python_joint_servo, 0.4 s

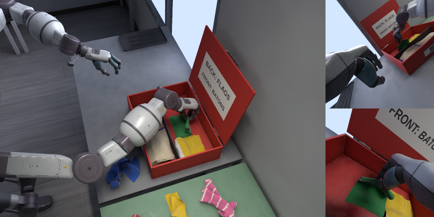R joints 95 15 -54 56 32 -64 33, 1036 -81 79, 6 0 -100, 100 1 6, 0, tips 20 49 154, 30 67 156, 6 65 155. L joints 122 70 -101 126 37 -46 64, 721 239 202, 33 -8 -94, -91 26 -34, 29, tips 21 -33 153, 30 -83 155, 6 -83 154. Torso joints 406. Base. Camera 629 -882 1254, 20 59 -78, 95 -32 0
right.servo_j([1.655, 0.254, -0.937, 0.976, 0.562, -1.112, 0.584])
right.gripper.move(0.000)
right.move_thumb(0.020, 0.049, 0.154)
right.move_index(0.030, 0.067, 0.156)
right.move_middle(0.006, 0.065, 0.155)
left.servo_j([2.135, 1.224, -1.759, 2.195, 0.638, -0.796, 1.109])
left.gripper.move(0.029)
left.move_thumb(0.021, -0.033, 0.153)
left.move_index(0.030, -0.083, 0.155)
left.move_middle(0.006, -0.083, 0.154)
torso.move(0.406)
base.move(0.000, 0.000, 0.000)

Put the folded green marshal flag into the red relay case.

right.servo_j([1.618, 0.249, -0.943, 0.959, 0.489, -1.001, 0.619])
right.move_thumb(0.022, 0.062, 0.150)
right.move_index(0.029, 0.057, 0.152)
right.move_middle(0.006, 0.061, 0.154)
left.servo_j([2.135, 1.225, -1.759, 2.194, 0.638, -0.794, 1.109])
left.move_thumb(0.021, -0.034, 0.153)
left.move_index(0.030, -0.082, 0.155)
left.move_middle(0.006, -0.082, 0.154)
